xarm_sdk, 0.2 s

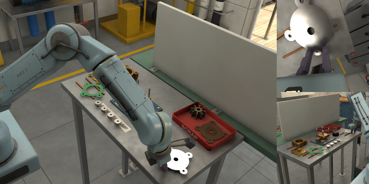R 458 -456 15, 25 -7 -97, -28 -96 0, 28. Base. Camera 31 -811 717, 52 61 -60, 78 -63 4
arm.set_servo_cartesian([458.3, -455.8, 14.9, -180.0, -15.0, -16.1])
arm.set_gripper_position(333)
base.move(0.0, 0.0, 0.0)

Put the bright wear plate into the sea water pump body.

arm.set_servo_cartesian([461.0, -455.3, 14.3, -180.0, -15.1, -16.1])
base.move(0.1, 0.0, 0.0)
